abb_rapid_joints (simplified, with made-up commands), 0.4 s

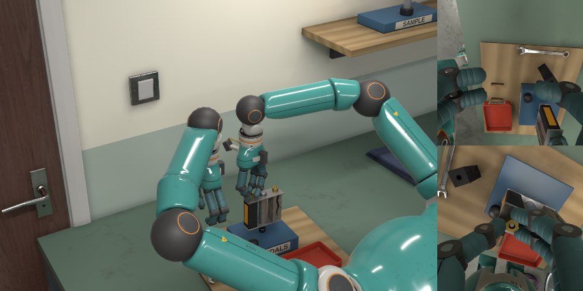R joints 154 35 -104 75 133 -85 140, 491 40 1057, -1 0 -100, 23 -97 -1, 6, tips 0 -13 146, 12 9 148, -12 11 147. L joints 156 82 -97 104 -55 101 40, 431 231 1110, 0 0 -100, 97 -26 0, 45, tips 0 32 129, 12 -30 131, -12 -30 131. Torso joints 385. Base. Camera -500 986 1962, 67 -57 -49, -65 -76 -1
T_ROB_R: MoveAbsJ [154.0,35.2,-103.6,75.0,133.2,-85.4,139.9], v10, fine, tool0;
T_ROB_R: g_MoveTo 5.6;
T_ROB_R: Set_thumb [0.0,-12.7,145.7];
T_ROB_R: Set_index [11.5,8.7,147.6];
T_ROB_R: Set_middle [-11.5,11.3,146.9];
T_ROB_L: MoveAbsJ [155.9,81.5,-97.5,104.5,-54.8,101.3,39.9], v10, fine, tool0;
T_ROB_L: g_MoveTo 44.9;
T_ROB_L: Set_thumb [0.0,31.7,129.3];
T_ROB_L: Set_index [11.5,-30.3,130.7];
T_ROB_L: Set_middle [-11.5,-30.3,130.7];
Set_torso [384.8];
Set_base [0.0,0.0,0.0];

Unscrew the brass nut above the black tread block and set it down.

T_ROB_R: MoveAbsJ [153.4,35.4,-102.4,75.2,132.3,-85.9,135.4], v20, fine, tool0;
T_ROB_R: g_MoveTo 0.3;
T_ROB_R: Set_thumb [0.0,-1.6,142.8];
T_ROB_R: Set_index [11.5,2.7,143.6];
T_ROB_R: Set_middle [-11.5,4.8,144.7];
T_ROB_L: g_MoveTo 45.0;
T_ROB_L: Set_thumb [0.0,31.7,129.4];
T_ROB_L: Set_index [11.5,-31.0,130.6];
T_ROB_L: Set_middle [-11.5,-31.0,130.6];
Set_base [-0.1,-0.1,0.0];
